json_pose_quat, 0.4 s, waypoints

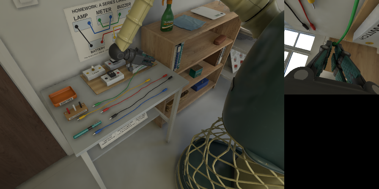R 615 -200 83, -53 -67 -52, 78 -62 0, 11. Base. Camera 344 580 647, 27 -64 -72, -92 -38 0
{"arm": {"position": [0.615, -0.200, 0.083], "rotation": [0.211, 0.785, 0.379, -0.442], "gripper": 0.011}, "base": [0.000, 0.000, 0.000]}

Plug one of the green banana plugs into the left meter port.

{"arm": {"position": [0.670, -0.197, 0.110], "rotation": [0.100, 0.891, 0.252, -0.365], "gripper": 0.005}}
